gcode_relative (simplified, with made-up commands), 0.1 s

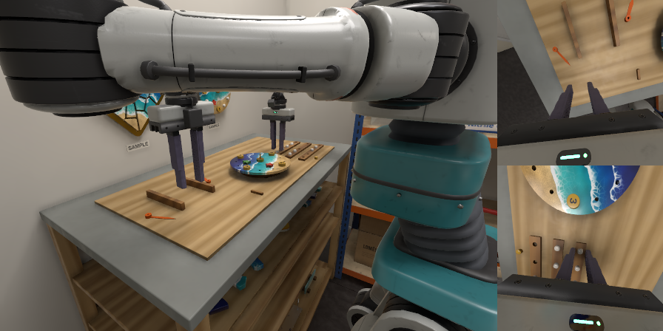R 570 -267 45, 0 0 -100, 99 15 0, 26. L 419 285 121, 0 0 -100, -2 -100 0, 37. Base. Camera -15 566 334, 63 -69 -35, -75 -67 -2

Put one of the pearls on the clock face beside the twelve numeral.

T1 G91 G1 X-0.2 Y-0.1 Z-6.3
